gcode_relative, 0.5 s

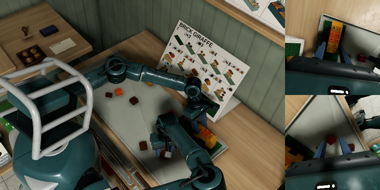R 398 -77 72, 0 0 -100, -94 34 0, 43. L 582 -77 91, 5 -34 -94, -99 -15 0, 43. Base. Camera -1 -532 1140, 35 54 -77, 83 -55 -1

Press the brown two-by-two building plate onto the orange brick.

T2 G91 G1 X-1.3 Y7.7 Z19.4 A0.0 B0.0 C0.0 S43.4
